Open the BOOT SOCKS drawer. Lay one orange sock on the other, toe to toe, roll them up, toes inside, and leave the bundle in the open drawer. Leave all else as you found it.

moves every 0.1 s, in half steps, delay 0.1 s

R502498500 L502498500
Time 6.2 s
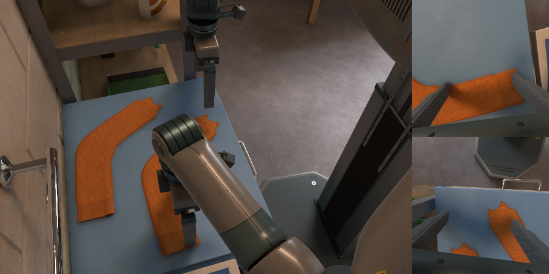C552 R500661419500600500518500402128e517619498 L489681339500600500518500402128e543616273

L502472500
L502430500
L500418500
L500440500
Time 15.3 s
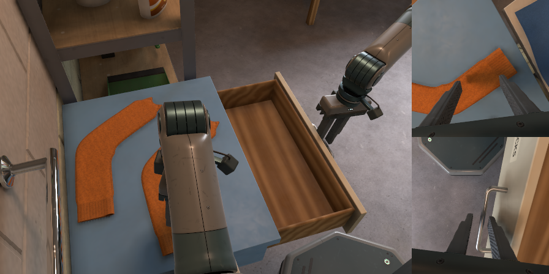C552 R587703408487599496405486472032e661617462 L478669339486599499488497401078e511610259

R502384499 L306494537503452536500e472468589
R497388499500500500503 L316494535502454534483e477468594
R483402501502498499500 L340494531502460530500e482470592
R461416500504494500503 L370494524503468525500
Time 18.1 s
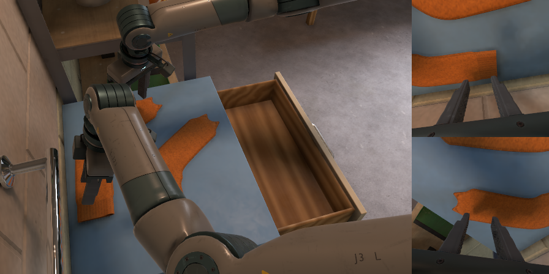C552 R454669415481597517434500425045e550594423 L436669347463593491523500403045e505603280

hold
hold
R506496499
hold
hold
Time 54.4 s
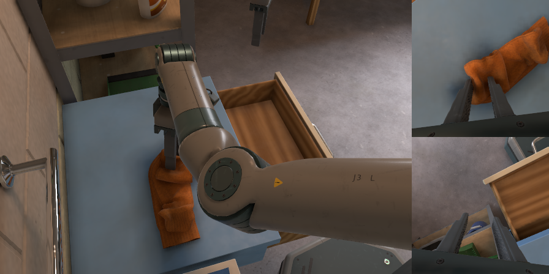C552 R541662472500600500467500406050e626585483 L481680372493597475473474407022e514604308

L496504482500500500490
L498504486500500500490
L500502491500500500494
L501502493500500500494
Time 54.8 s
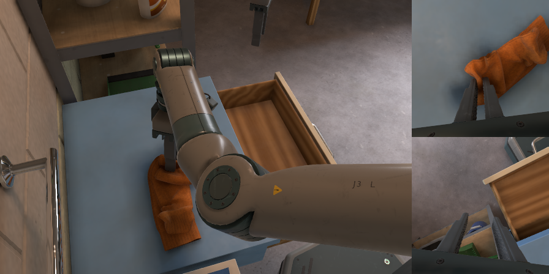C552 R541662472500600500467500406050e626585483 L480680369493597475473474407007e513605306

hold
hold
L503502497
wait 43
L502498495504500500500
L499476487520494495500
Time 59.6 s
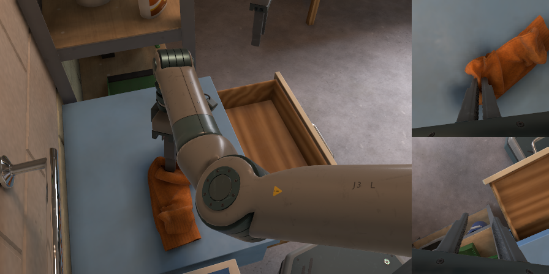C552 R541662472500600500467500406050e625585483 L480680369493597475473474407007e513605305

L494448476542488490500
L490426463568480485500
L488416455586472481500
L492438449593464487500
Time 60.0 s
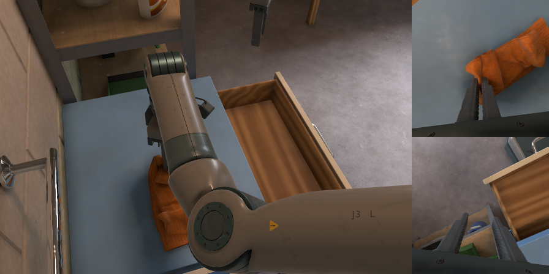C552 R541662472500600500467500406050e625585483 L479673366499600499479499402007e510609281

L496466447592456494500
L503496448585450499500
L504510450581452500500
L506520455580462503500
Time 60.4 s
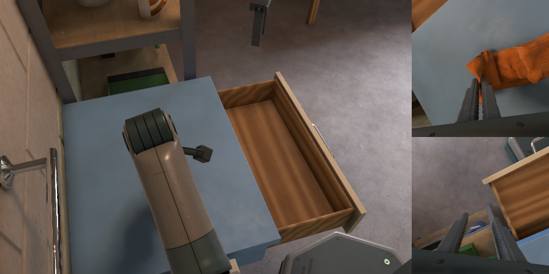C552 R541662472500600500467500406050e626585483 L479668358496588547503547412007e525623249

L508524459576472507500e634560374
L508526464566480510500e617546403
L506522471552484509517e590532433
L503512481534490507500
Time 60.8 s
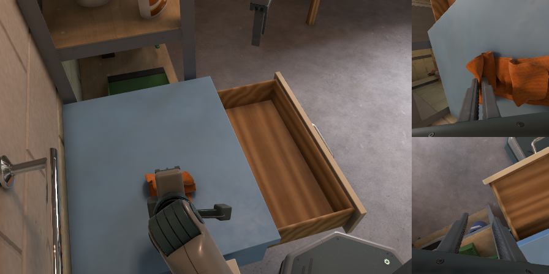C552 R541662472500600500467500406050e626585483 L481672352484562577513578439007e544632231

L500500489518494505540
L500490496
L504484494
L506474480
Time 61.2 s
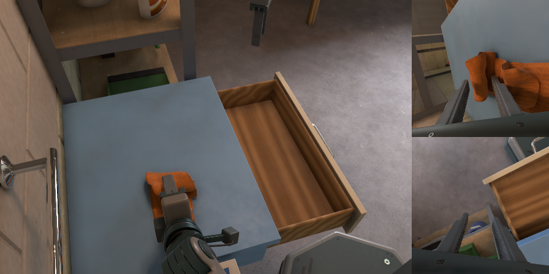C552 R541662472500600500467500406050e625585483 L481672350479553582513585449047e548633228

L510464460
L513458446
L516452447497500499507
L513456470477502493500
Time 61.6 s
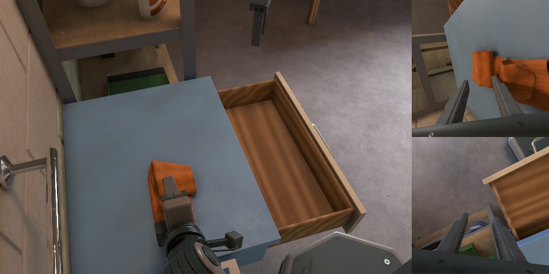C552 R541662472500600500467500406050e625585483 L482667344479553582513585448047e549630221

L504460498450502487512
L495470522428500482500
L490480531412498481500
L487488534405504484504
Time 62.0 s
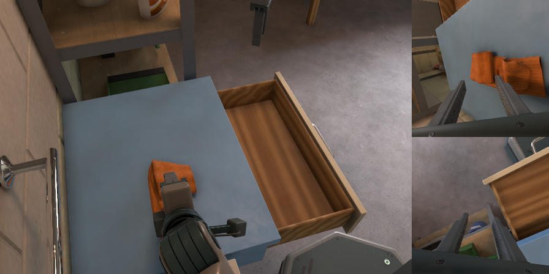C552 R541662472500600500467500406050e625585483 L483662344485574565518567428061e533625232

L484496542404520491500
L482500552404538495505
L478502563406548496500
L476500564411548498504
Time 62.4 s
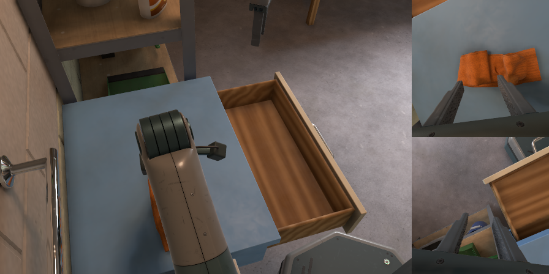C552 R541662472500600500467500406050e625585483 L480662352495598519510519402070e512612267

L478498558423542500500
L482496543441532500500
L491494524466520502500
hold
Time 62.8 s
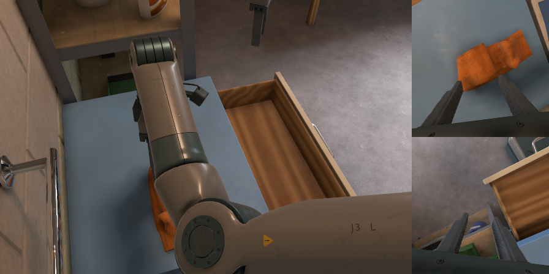C552 R541662473500600500467500406050e626585483 L476663362497597478487478403074e507600297

L499498498
hold
L499500498500500500500
hold
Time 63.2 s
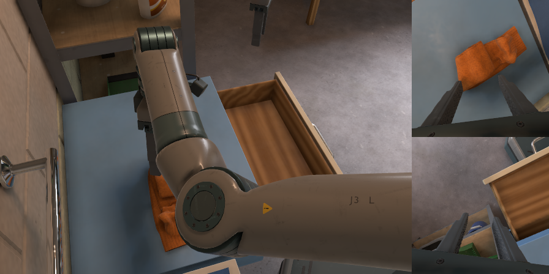C552 R541662472500600500467500406050e626585483 L476663362496597475485474405074e507599298

L502498499
L504500498
L507518501503492501500
L511540504504484500497
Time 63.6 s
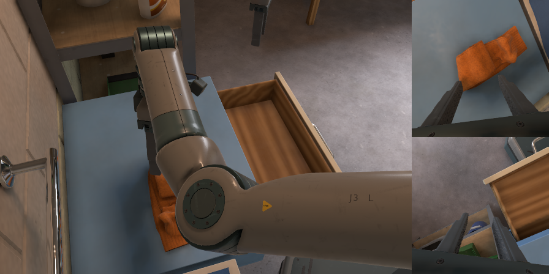C552 R541662472500600500467500406050e626585483 L476663362496597474485474405074e507600299

L517564508506476499500
L518574511506472499500
L518572511506474499500
L515556509507478501480
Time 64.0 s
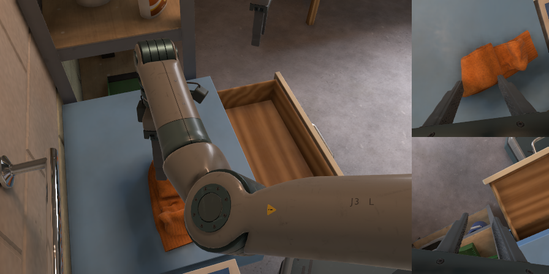C552 R541662472500600500467500406050e626585483 L478673364500597477498477403071e512605301

L511536500
L507518492503494501490
L503510483502498499490
L503506477500500500490
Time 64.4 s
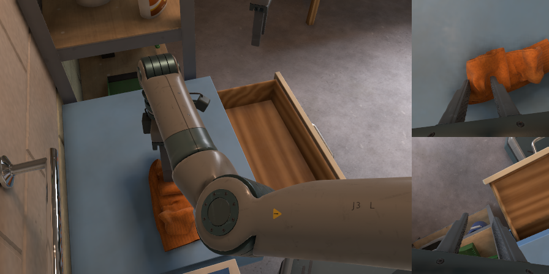C552 R541662472500600500467500406050e626585483 L479679364501598479505479402041e513608300

L503506477500500500490
L503506477500500500490
L502506484500500500490
L501506488500500500490
